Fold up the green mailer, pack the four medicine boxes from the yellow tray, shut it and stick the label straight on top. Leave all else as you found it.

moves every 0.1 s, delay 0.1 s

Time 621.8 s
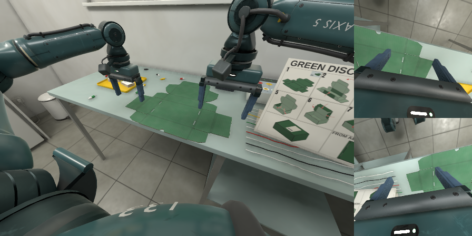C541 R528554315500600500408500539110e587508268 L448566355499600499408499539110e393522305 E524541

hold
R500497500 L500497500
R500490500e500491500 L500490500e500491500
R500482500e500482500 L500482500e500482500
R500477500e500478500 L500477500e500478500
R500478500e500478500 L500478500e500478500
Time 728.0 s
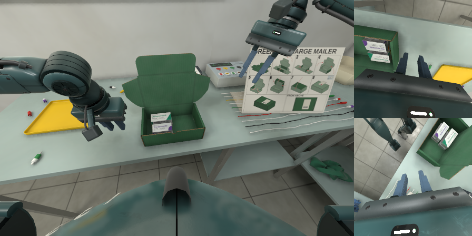C546 R548542332469593481420485558030e607517285 L448578311497597525400499491026e379516273 E500546

R472476539487524511500 L516506512506497500500e516496517
R464484537486525512500 L516505512506497500500e516495516
R457497533486525511500 L516505512505498500500e517496516
R453507530486524511500 L516505512505498500500
R451514526487522511500 L516505512506497500500
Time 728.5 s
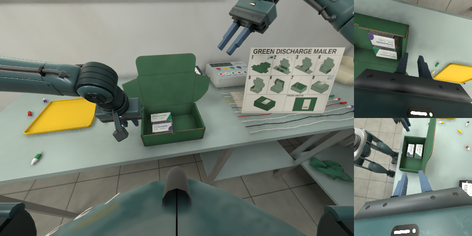C546 R530531352442579478457493590030e587514298 L457581318494594535401499486026e388514283 E500546

R455517521489520509500 L515505511506498500500
R472511512494512505500 L509503507503499500500
R491504504498505502500
hold
hold
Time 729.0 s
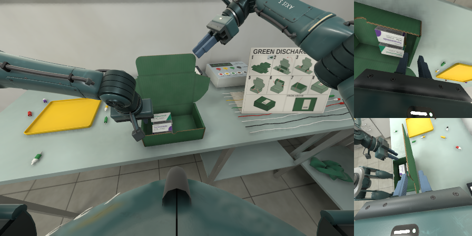C546 R512536361427567484483505598030e579520302 L463583322493591541401500483026e395514289 E500546

hold
hold
R492509494500500500496 L498514506
R485517488499500500482 L496528513501500500494
R483518491 L497532514
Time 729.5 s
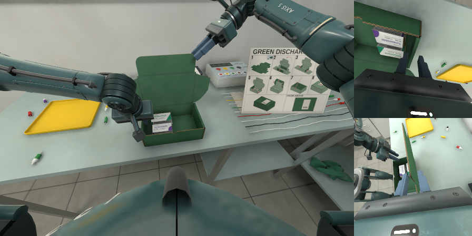C546 R510539359427567484483505598022e581521302 L463587324493591541401500483026e395516289 E500546

R486514495500500500483 L498526512500500500483e504512506
R492508498 L499515507
R498503499
hold
R499502500502500500500
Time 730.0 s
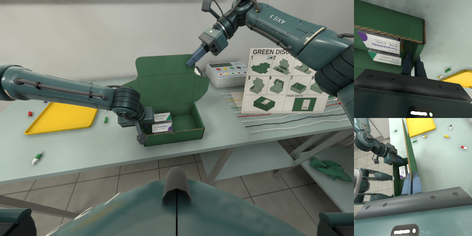C546 R505544357427567484484505598002e582524302 L462596329493590542401500483009e396521292 E500546

R499503498515500502500 L500503500500500500497
R500503495528500504500e540505481
R501504493534500505500e544506476
R501505493535500505500
R501506494536500505500
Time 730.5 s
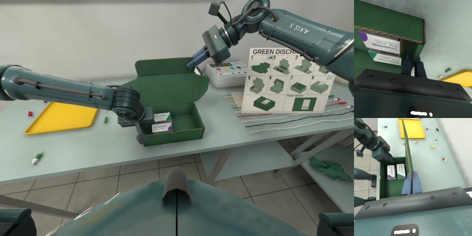C546 R506544354422562511485464592002e596526296 L462596329493590542401500483009e396521292 E500546

R501507494536500505500
R501508495535500504500
R500508496534501504500
R500508497533501504500
R500508498531501504500
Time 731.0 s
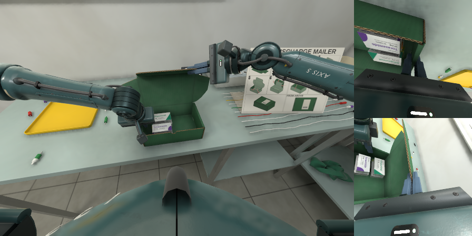C546 R506547350417534544492414551002e612534283 L462596329493590542401500483009e396521292 E500546

R500508499529501503500
R500508499528500503500
R500509501528500504500
R500509502530500504500
R500510503533501504500
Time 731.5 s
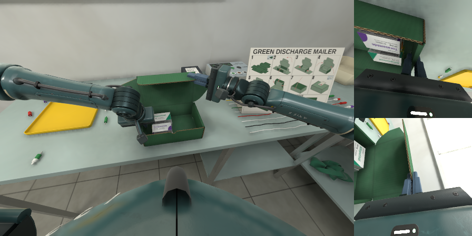C546 R506551348415498552501400498002e615551277 L462596329493590542401500483009e396521292 E500546

R500510504534501505500
R500509505533501505500
R499506504522501503500
R499502502508502500510
R500497501487502497500
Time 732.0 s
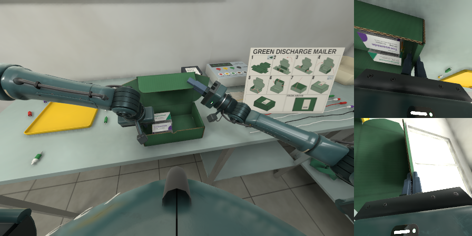C546 R506555349417466543510414450003e608571275 L462596329493590542401500483009e396521292 E500546

R500493500467501495521 L500503499500500500519
R501491499461501494500
R503492499464501494500 L500501500
R504492500467501495516e510447508 L500499500500500500509
R511490496472501495500e510458499 L501489495
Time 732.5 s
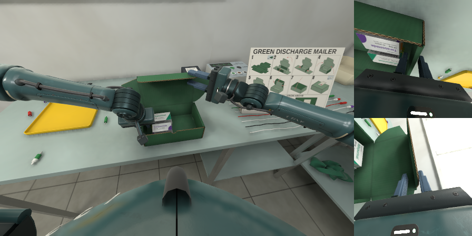C546 R507551349416503554499400505033e615554276 L462597328493590542401500483030e396522292 E500546

R520487489477500496500e511474489 L502474488
R527485486480500498511 L502465484500500499526
R532487492479501504500 L497472490497494490500
R535489502478502510500 L491482498495488480500
R535493512478504516500 L488489504494485474500
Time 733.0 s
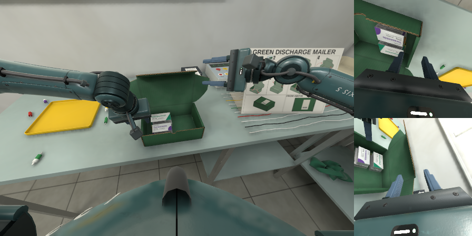C546 R520545345416527548499412548056e621541270 L461584323500592539403510477053e391517287 E500546

R532497517480506519500 L488492506494484473500
R525504518481507520500 L488493507494483473500
R516511516481507521500 L487492507494484473500
R506517514481507521500 L487492508494484472500
R499521512481507520500 L487492508494484472500
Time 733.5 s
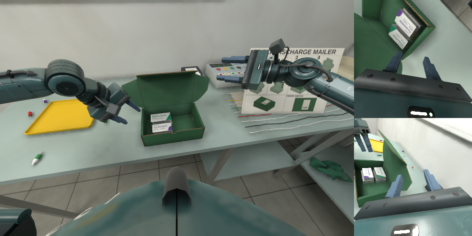C546 R534546353414514549533442575056e624547264 L454579327536587535432550447056e373527268 E500546

R494526510481507520500 L487491508494484473500
R490529508482507520500 L486490508494484473500
R487532507481507520500 L486490509494484473500
R485532506482507519500 L486490510494484473500
R490521504489504512500 L487490510494484473500
